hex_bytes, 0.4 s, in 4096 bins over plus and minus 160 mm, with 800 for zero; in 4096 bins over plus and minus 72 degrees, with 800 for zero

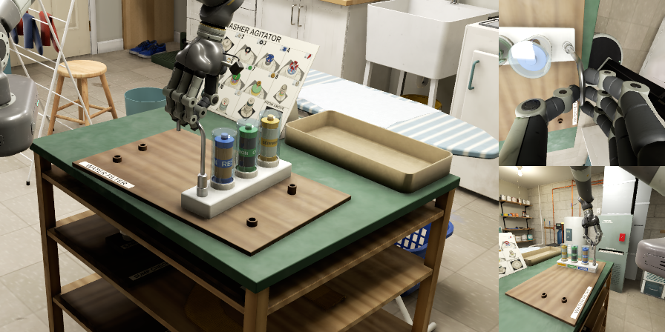R -106 523 1404, -22 96 -15, -63 -26 -73, 3, tips 0 -13 175, 30 11 177, 0 13 178, -30 10 177. Base. Camera 754, 2 41 91, 100 -5 0

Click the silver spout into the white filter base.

8017FD82C800800800FFF80080080080080080080081280C8007EE7F1800800800
